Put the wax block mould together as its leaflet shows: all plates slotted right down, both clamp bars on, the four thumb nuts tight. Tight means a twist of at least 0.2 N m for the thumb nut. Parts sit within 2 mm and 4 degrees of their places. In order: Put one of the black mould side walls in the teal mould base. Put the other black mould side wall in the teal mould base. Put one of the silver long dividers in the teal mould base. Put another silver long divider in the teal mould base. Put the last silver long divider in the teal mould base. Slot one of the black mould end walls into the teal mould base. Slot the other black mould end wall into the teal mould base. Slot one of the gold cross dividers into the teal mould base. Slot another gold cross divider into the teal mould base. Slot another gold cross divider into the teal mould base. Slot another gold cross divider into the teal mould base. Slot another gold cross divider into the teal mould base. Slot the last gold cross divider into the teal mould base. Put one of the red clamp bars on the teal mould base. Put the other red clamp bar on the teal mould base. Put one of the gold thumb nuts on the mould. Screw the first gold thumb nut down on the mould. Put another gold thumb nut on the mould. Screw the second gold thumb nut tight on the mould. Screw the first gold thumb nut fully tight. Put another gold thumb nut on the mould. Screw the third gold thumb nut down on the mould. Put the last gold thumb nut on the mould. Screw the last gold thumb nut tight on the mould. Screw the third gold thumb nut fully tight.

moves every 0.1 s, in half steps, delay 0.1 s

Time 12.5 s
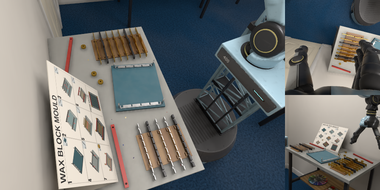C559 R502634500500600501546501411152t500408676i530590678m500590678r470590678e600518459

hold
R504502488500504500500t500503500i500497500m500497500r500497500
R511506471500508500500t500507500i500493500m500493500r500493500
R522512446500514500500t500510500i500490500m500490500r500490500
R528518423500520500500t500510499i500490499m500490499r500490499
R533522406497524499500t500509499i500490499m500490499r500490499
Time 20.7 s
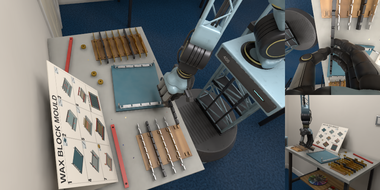C559 R549678358492600498403492477002t500484675i530510678m500510678r470510678e587504395

R460500598501506502500e502504567
R462500598503506501500
R466504586502506499500
R473512569
R481526544501502502500
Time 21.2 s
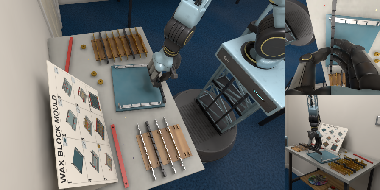C559 R539679383492600498402492482002t500484675i530510678m500510678r470510678e587506413

R492538520
R499534504
R500524500
R502514499
R499510498
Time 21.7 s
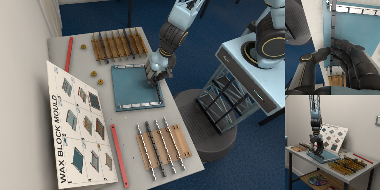C559 R537687387492600498402491483002t500484675i530510678m500510678r470510678e579510413

R500504500
R500502500
hold
hold
hold
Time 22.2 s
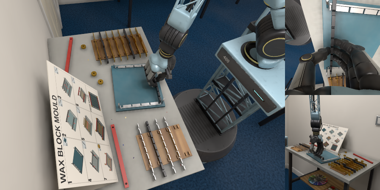C559 R537688387491600498402491483002t500484675i530510678m500510678r470510678e578511411

R503506501500502500500
R503512503
R501514504500502500500
R501512502
R500510500
R500510500
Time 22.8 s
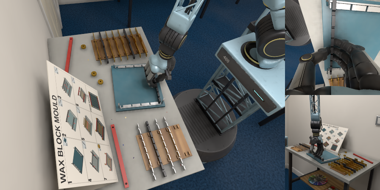C559 R538691388491600498402491484002t500484675i530510678m500510678r470510678e575512408

hold
hold
hold
hold
R500502500t500509496i500493497m500494497r500494497
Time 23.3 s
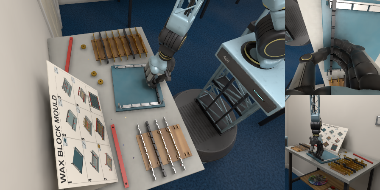C559 R538692388491600498402491484002t500484675i530510678m500510678r470510678e574513406

Rt500501500i500499500m500499500r500499500
Rt500499500i500501500m500501500r500501500
hold
Rt500499500i500501500m500501500r500501500
Rt500499500i500501500m500501500r500501500
Rt500496500i500504500m500504500r500504500
Rt500495500
Rr500502500
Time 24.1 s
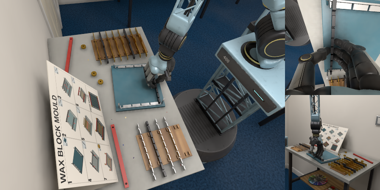C559 R538692388491600498402491484007t500482675i530513679m500513678r470513678e574513406

Rt500495501i500501500m500501500
hold
Rt500496501
R500498500t500497501i500499500m500499500
R502482499e518492528
R501462497t500499501e538482542
R500442487t500501501i500503500m500503500r500503500
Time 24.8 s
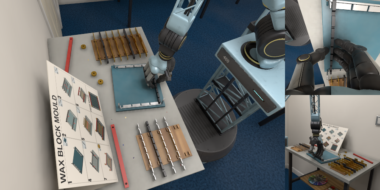C559 R538691387491600498402491484014t500477675i530515679m500515678r470515678e575512408

R499436466t500502500
R498456433499496498500t500503500i500503499
R498482403499494498500
R498498389500494500500
R498500384500494500500i500501500e472510442
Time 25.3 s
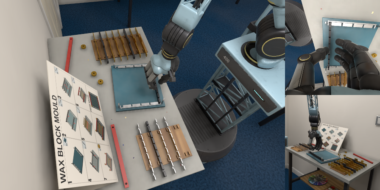C559 R537679374492600498402491482015t500479675i530517678m500518678r470518678e584507409

R500500388500494500500e470514449
R498500389500494500500
R499500386498492501500
R499500386498492501500
R498500389499494498500
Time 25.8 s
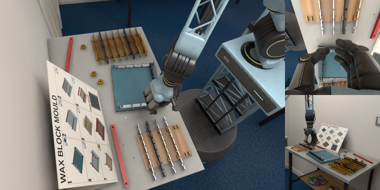C559 R537679343491600499403491476015t500480675i530518678m500518678r470518678e577510393

R498500389500494500500
R498500391498494501500e474524450
R500502396498494501500e473526452
R499512416e474528454
R500522439498496501500
